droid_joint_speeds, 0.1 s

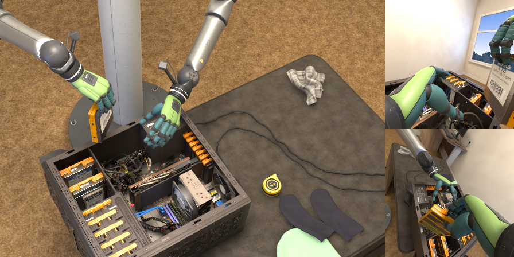R joints 38 27 -49 97 63 -70 -28, 500 -32 865, -1 1 -100, 26 97 1, 16, tips 16 34 122, 22 65 125, 3 65 125, -12 64 122, -28 61 109. L joints 1 25 -30 85 -28 5 99, 528 101 758, 39 -73 -56, -90 -18 -39, 96, tips 15 10 123, 21 -105 124, 4 -103 125, -13 -103 121, -28 -103 103. Camera 1533 134 2211, -57 6 -82, 3 100 5

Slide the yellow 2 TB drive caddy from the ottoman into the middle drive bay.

[-0.05, 0.03, 0.08, -0.08, -0.20, 0.12, 0.27, 0.99, 0.000, 0.000, 0.000, 0.000, 0.000, 0.000, 0.000, 0.000, 0.000, 0.000, 0.000, 0.000, 0.000, 0.000, 0.000, 0.43, 0.27, -0.63, 0.02, -0.06, -0.54, -0.10, 0.01, 0.000, 0.000, 0.000, 0.000, 0.025, 0.007, 0.000, 0.016, -0.004, 0.000, 0.010, -0.001, 0.000, 0.000, 0.000]
